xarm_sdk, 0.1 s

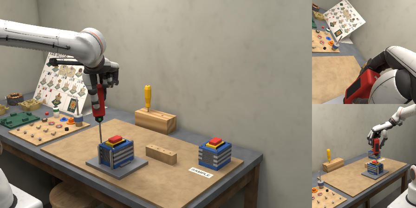R 458 -92 1068, 17 11 -98, 78 59 20, 38, tips 22 36 176, 35 92 178, 9 98 178, -14 61 80, -31 59 72. Base. Camera -407 -1050 1496, 73 59 -33, 62 -78 -2
arm.set_servo_cartesian([457.7, -92.2, 1067.9, 168.2, 0.7, 126.7])
arm.set_gripper_position(235)
arm.move_thumb(22.3, 36.3, 176.3)
arm.move_index(34.5, 92.2, 177.7)
arm.move_middle(9.0, 98.4, 177.5)
arm.move_ring(-14.2, 61.4, 79.6)
arm.move_little(-31.0, 59.0, 72.0)
base.move(0.0, 0.0, 0.0)

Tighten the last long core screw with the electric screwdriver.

arm.set_servo_cartesian([457.4, -92.0, 1062.5, 168.3, 0.5, 126.7])
arm.set_gripper_position(139)
arm.move_thumb(28.9, 84.4, 157.2)
arm.move_index(30.1, 66.7, 168.6)
arm.move_middle(8.5, 78.0, 170.5)
arm.move_ring(-14.4, 61.5, 79.3)
arm.move_little(-30.2, 58.6, 72.5)
